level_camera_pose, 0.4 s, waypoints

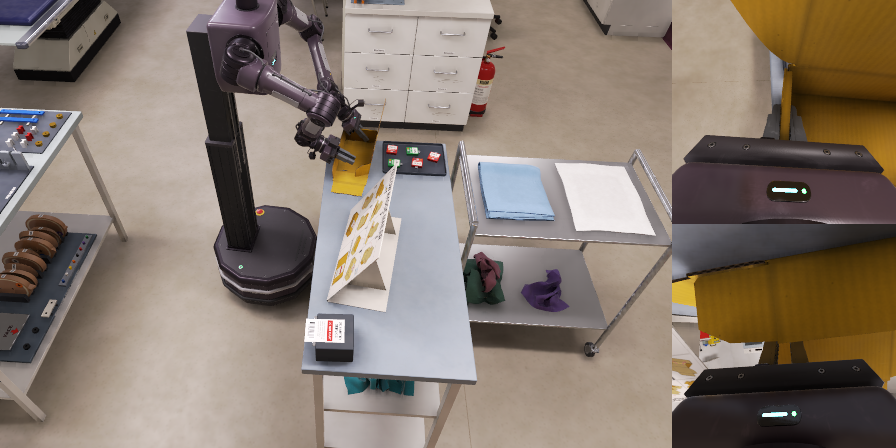R 75 1292 1555, 90 40 -20, 23 -4 97, 15. L 143 1335 1758, 65 75 -13, -20 0 -98, 10. Base. Camera 2181, 1 73 68, 100 -1 0
R519823639590540480523496597015 L536834689565575487480500402010 B500500500

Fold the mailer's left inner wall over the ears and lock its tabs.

R516819638581554479536482592015 L536839689566574487480500402008
